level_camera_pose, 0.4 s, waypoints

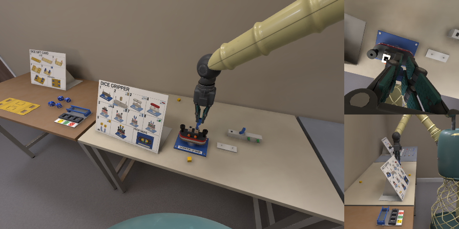R 132 412 467, 1 100 -1, 95 -1 -30, 11. Base. Camera 604, 0 65 76, 100 0 0
R533603367501600499595499470011 B500500500

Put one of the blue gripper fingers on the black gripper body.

R533604367501600499595499470006
